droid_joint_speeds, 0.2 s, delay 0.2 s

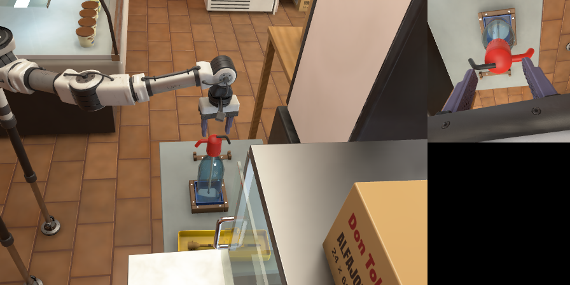R joints 33 99 -84 42 92 -101 -93, 909 -142 344, 0 0 -100, -98 -21 0, 64. Torso joints 674. Camera 810 -1041 1196, 8 70 -71, 100 -2 8

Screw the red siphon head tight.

[0.10, -0.25, 0.06, 0.22, -0.19, 0.14, -1.63, 0.42, 0.000]
